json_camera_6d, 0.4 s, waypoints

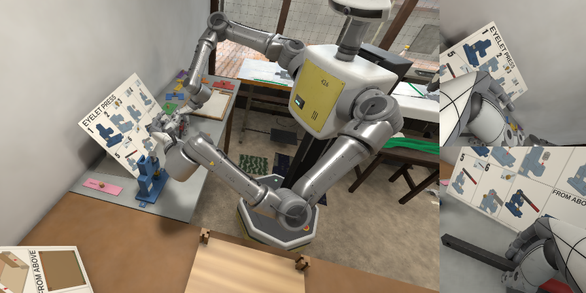R -205 -71 1058, -5 92 40, -100 -2 -9, 22, tips 15 32 135, 25 70 135, 7 70 135, -11 43 71. L -174 -116 701, 17 -79 59, 94 -5 -34, 22, tips 14 -24 134, 16 -78 135, 7 -47 80, -11 -43 72. Base. Camera 712, 7 -72 -69
{"right": {"position": [-0.205, -0.071, 1.058], "rotation": [0.072, 0.403, -0.912, -0.996, -0.015, -0.086], "gripper": 0.022, "thumb": [0.015, 0.032, 0.135], "index": [0.025, 0.070, 0.135], "middle": [0.007, 0.070, 0.135], "ring": [-0.011, 0.043, 0.071]}, "left": {"position": [-0.174, -0.116, 0.701], "rotation": [-0.293, -0.616, -0.731, 0.940, -0.046, -0.338], "gripper": 0.022, "thumb": [0.014, -0.024, 0.134], "index": [0.016, -0.078, 0.135], "middle": [0.007, -0.047, 0.080], "ring": [-0.011, -0.043, 0.072]}, "base": [0.000, 0.000, 0.000]}

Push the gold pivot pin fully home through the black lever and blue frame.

{"right": {"position": [-0.205, -0.072, 1.058], "rotation": [0.072, 0.403, -0.912, -0.996, -0.015, -0.086], "gripper": 0.000, "thumb": [0.017, 0.041, 0.135], "index": [0.025, 0.062, 0.136], "middle": [0.007, 0.062, 0.135], "ring": [-0.011, 0.043, 0.071]}, "left": {"position": [-0.174, -0.116, 0.701], "rotation": [-0.293, -0.616, -0.731, 0.940, -0.046, -0.338], "gripper": 0.022, "thumb": [0.014, -0.024, 0.135], "index": [0.016, -0.077, 0.135], "middle": [0.007, -0.047, 0.080], "ring": [-0.011, -0.043, 0.072]}, "base": [0.000, 0.000, 0.000]}
